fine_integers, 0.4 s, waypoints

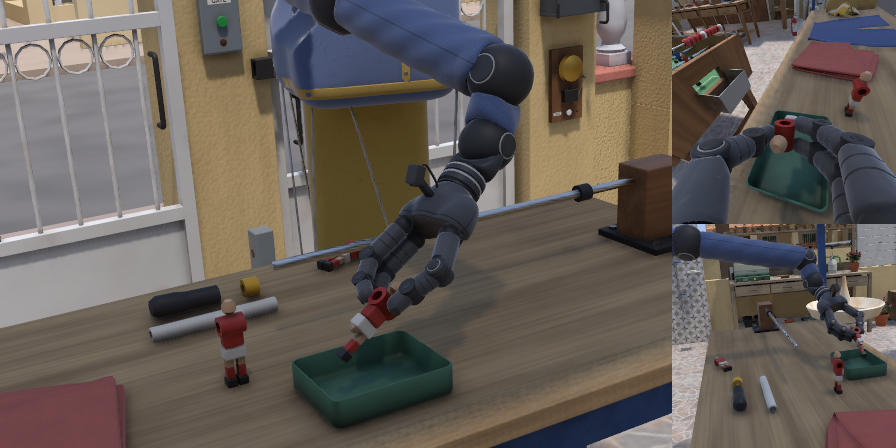R 1183 -166 923, 53 -64 -56, -82 -55 -16, 20, tips 0 -21 175, 15 22 177, -15 22 177. Camera 2247 -326 1378, -95 9 -31, 12 99 -7
118338,-16566,92258,21767,-12869,12598,2049,0,-2141,17526,1517,2151,17723,-1517,2166,17724

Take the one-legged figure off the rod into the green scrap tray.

118444,-16381,92133,21729,-12782,12663,606,0,-542,16920,1517,789,17236,-1517,738,17238
